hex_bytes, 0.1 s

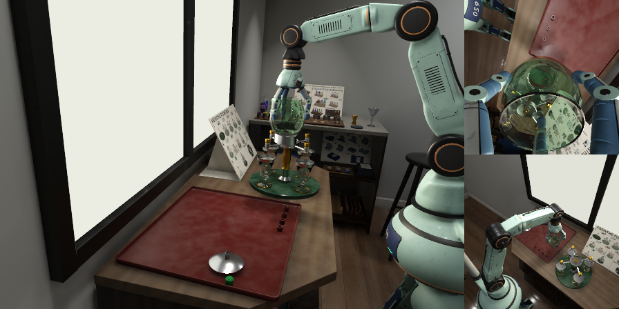R 203 215 1151, 1 100 -2, -92 1 39, 112, tips 0 -63 148, 55 31 148, -56 32 147. Base. Camera 562, 1 31 95, 100 -4 0

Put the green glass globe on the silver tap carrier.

6C88367ED7F77F4828516800800800800800800800800800800800800
